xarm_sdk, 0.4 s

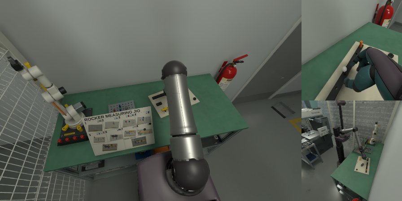R 711 -152 115, 51 22 -83, 39 -92 -1, 22, tips 15 21 124, 15 73 125, 6 44 74, -10 40 66, -21 39 59. Base. Head -11 53. Camera 16 139 927, 59 -12 -80, -20 -98 0
arm.set_servo_cartesian([710.6, -151.6, 114.7, -179.6, -33.4, 22.6])
arm.set_gripper_position(195)
arm.move_thumb(14.5, 21.1, 124.2)
arm.move_index(15.1, 72.7, 125.0)
arm.move_middle(6.2, 43.6, 74.2)
arm.move_ring(-9.8, 40.0, 66.0)
arm.move_little(-21.5, 39.3, 59.3)
base.move(0.0, 0.0, 0.0)
head.move(-11.5, 52.7)

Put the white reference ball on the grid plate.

arm.set_servo_cartesian([725.8, -171.7, 97.5, -179.8, -33.9, 20.4])
arm.move_thumb(14.7, 20.9, 124.2)
arm.move_index(15.0, 72.8, 125.0)
arm.move_middle(5.8, 43.4, 73.6)
arm.move_ring(-9.9, 40.6, 65.4)
arm.move_little(-20.8, 39.1, 59.2)
base.move(0.0, -0.1, 0.0)
